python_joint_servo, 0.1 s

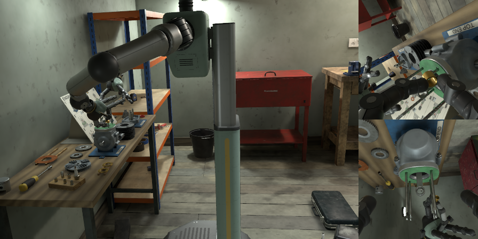R joints 84 60 -103 109 -39 21 -38, 489 -129 228, 0 71 -70, -100 0 0, 100, tips 0 -60 145, 23 102 129, 0 58 147, -23 103 129. L joints 68 57 -92 106 -39 30 13, 438 89 200, -16 -82 -55, 51 41 -75, 10, tips 0 32 148, 23 -105 127, 0 4 137, -23 -104 128. Torso joints 831. Base. Camera -113 1534 596, 14 -95 -27, -99 -13 -5
right.servo_j([1.468, 1.051, -1.796, 1.905, -0.682, 0.372, -0.657])
right.gripper.move(0.100)
right.move_thumb(0.000, -0.060, 0.145)
right.move_index(0.023, 0.102, 0.129)
right.move_middle(0.000, 0.058, 0.147)
right.move_ring(-0.023, 0.103, 0.129)
left.servo_j([1.182, 1.002, -1.614, 1.845, -0.687, 0.515, 0.231])
left.gripper.move(0.010)
left.move_thumb(0.000, 0.032, 0.148)
left.move_index(0.023, -0.105, 0.127)
left.move_middle(0.000, 0.004, 0.137)
left.move_ring(-0.023, -0.104, 0.128)
torso.move(0.831)
base.move(0.000, 0.000, 0.000)

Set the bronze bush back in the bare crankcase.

right.move_thumb(0.000, -0.059, 0.145)
right.move_ring(-0.023, 0.103, 0.128)
left.servo_j([1.113, 1.016, -1.573, 1.806, -0.621, 0.563, 0.350])
left.gripper.move(0.000)
left.move_thumb(0.000, 0.028, 0.147)
left.move_index(0.023, -0.105, 0.126)
left.move_middle(0.000, 0.007, 0.135)
left.move_ring(-0.023, -0.103, 0.128)
